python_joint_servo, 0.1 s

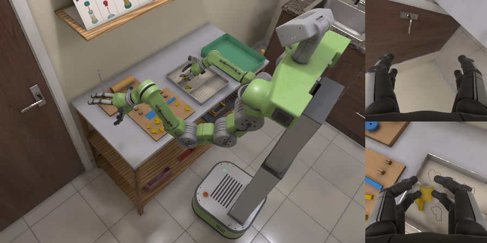R joints 2 -25 83 37 36 -68 81, 627 -151 933, 59 24 -77, 36 -93 -1, 32, tips 18 -24 146, 18 24 147, -18 19 147, -18 -19 147. L joints 30 21 34 96 135 127 133, 591 493 1218, 66 38 -65, -58 -29 -76, 126, tips 18 74 147, 18 -74 147, -18 -74 147, -18 74 147. Torso joints 769. Base. Camera -69 919 2190, 31 -50 -81, -78 -62 8
right.servo_j([0.034, -0.444, 1.441, 0.644, 0.634, -1.188, 1.415])
right.gripper.move(0.032)
right.move_thumb(0.018, -0.024, 0.146)
right.move_index(0.018, 0.024, 0.147)
right.move_middle(-0.018, 0.019, 0.147)
right.move_ring(-0.018, -0.019, 0.147)
left.servo_j([0.526, 0.362, 0.599, 1.683, 2.357, 2.216, 2.316])
left.gripper.move(0.126)
left.move_thumb(0.018, 0.074, 0.147)
left.move_index(0.018, -0.074, 0.147)
left.move_middle(-0.018, -0.074, 0.147)
left.move_ring(-0.018, 0.074, 0.147)
torso.move(0.769)
base.move(0.000, 0.000, 0.000)

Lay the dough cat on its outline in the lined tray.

right.servo_j([0.066, -0.422, 1.427, 0.628, 0.522, -1.128, 1.544])
right.move_thumb(0.018, -0.025, 0.146)
right.move_middle(-0.018, 0.014, 0.145)
right.move_ring(-0.018, -0.013, 0.145)
left.servo_j([0.526, 0.362, 0.600, 1.684, 2.356, 2.217, 2.316])
